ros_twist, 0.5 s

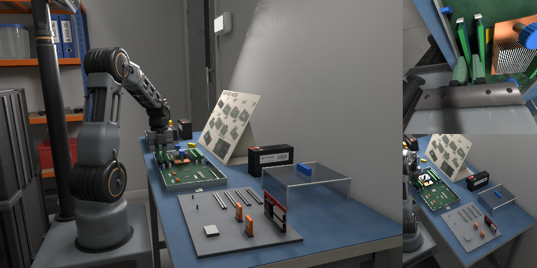R 264 337 42, 1 0 -100, 100 1 1, 14. Base. Camera 152 -783 362, 24 95 -21, 97 -25 -3

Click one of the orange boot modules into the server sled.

twist: {linear: {x: 0.024, y: -0.100, z: 0.064}, angular: {x: 0.00, y: 0.00, z: 0.00}}
gripper: {position: 0.023}
cmd_vel: {linear: {x: 0.000, y: 0.000}, angular: {z: 0.000}}
